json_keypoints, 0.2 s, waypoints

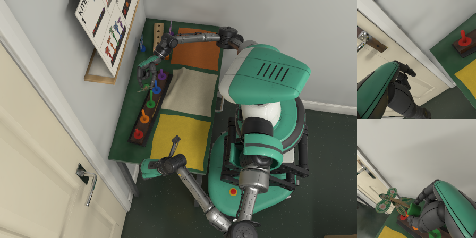R 562 -94 967, -12 85 -51, 99 12 -2, 13, tips 15 27 124, 15 65 126, 7 44 67, -10 41 60, -21 41 54. L 476 279 914, 1 1 -100, -100 6 0, 57, tips 15 2 125, 15 -96 126, 6 -44 74, -10 -40 66, -22 -39 59. Base. Camera 278 706 2293, 8 -44 -89, -99 -14 -2
{"right": {"points": [576.6, -196.1, 1028.9, 546.1, -96.0, 967.9, 578.6, -91.9, 967.1], "thumb": [14.7, 26.6, 124.2], "index": [14.9, 64.9, 125.6], "middle": [6.5, 43.7, 67.2], "ring": [-10.1, 41.1, 59.9], "little": [-21.5, 40.9, 53.9]}, "left": {"points": [474.9, 277.5, 1033.5, 437.2, 280.7, 913.4, 513.9, 276.4, 913.7], "thumb": [14.5, 2.2, 124.9], "index": [15.0, -95.8, 125.6], "middle": [6.4, -43.6, 74.2], "ring": [-9.6, -39.7, 66.4], "little": [-21.6, -39.3, 59.3]}, "base": [0.0, 0.0, 0.000]}

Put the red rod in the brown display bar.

{"right": {"points": [561.1, -200.2, 1016.2, 535.4, -93.3, 966.9, 555.2, -90.8, 966.2], "thumb": [15.0, 32.0, 123.2], "index": [16.2, 60.2, 123.6], "middle": [6.4, 43.7, 67.1], "ring": [-10.2, 41.3, 59.8], "little": [-21.1, 40.9, 53.8]}, "left": {"points": [474.9, 277.4, 1033.5, 437.2, 280.6, 913.3, 514.0, 276.3, 913.7], "index": [14.6, -96.7, 125.2], "middle": [6.5, -43.6, 74.3], "ring": [-9.6, -39.7, 66.5], "little": [-21.5, -39.5, 58.9]}, "base": [-0.1, 0.1, 0.000]}
